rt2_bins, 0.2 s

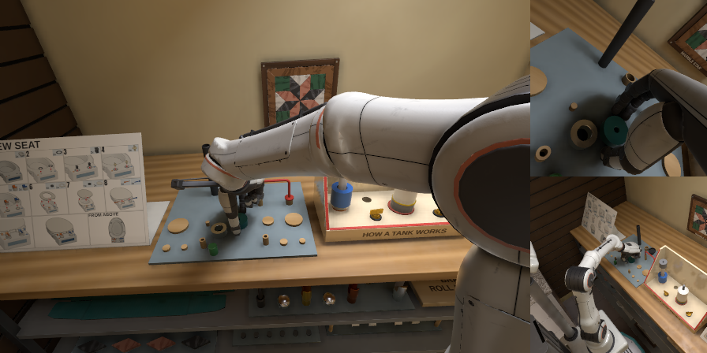R 550 308 30, 0 1 -100, 100 -2 0, 62, tips 21 25 177, 34 108 178, 9 108 178, -14 57 94, -30 55 84. Base. Camera -14 215 531, 84 1 -54, -2 -100 -5

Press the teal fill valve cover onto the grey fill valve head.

0 128 128 128 128 128 128 152 128 132 128 128 126 128 128 125 128 128 128 128 128 128 128 128 128 128
